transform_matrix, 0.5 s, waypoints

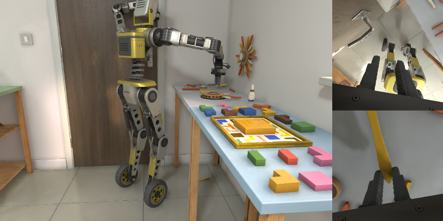R 511 -317 882, 0 0 -100, -29 -96 0, 17. L 320 210 1300, 0 0 -100, 0 -100 0, 28. Base. Camera -1053 -1295 1145, 69 68 -26, 70 -71 0
right matrix: 0.958 -0.286 -0.001 0.511 -0.286 -0.958 0.004 -0.317 -0.002 -0.003 -1.000 0.882; gripper: 0.017
left matrix: 1.000 0.000 -0.001 0.320 0.000 -1.000 0.000 0.210 -0.001 0.000 -1.000 1.300; gripper: 0.028
base: 0.000 0.000 0.000

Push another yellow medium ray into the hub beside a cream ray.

right matrix: 0.996 0.094 -0.007 0.437 0.094 -0.996 0.000 -0.390 -0.007 -0.001 -1.000 0.882; gripper: 0.014
left matrix: 1.000 0.000 0.001 0.320 0.000 -1.000 0.000 0.210 0.001 0.000 -1.000 1.300
base: 0.000 0.000 -0.001
